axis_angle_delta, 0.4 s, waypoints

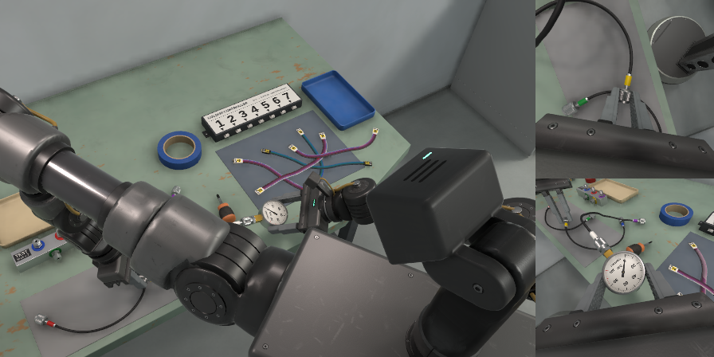R 438 317 99, -17 82 -55, 94 29 15, 62. L 199 522 44, 17 -34 -93, -90 -44 0, 19. Camera -242 99 1124, 58 21 -78, 41 -91 6

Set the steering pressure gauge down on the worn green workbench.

right position: 0.0 0.0 0.0; rotation: 0.85 0.51 -0.10 0.1; gripper: 5.2
left position: -0.6 5.8 -1.6; rotation: 0.00 0.03 -1.00 13.6; gripper: 0.0
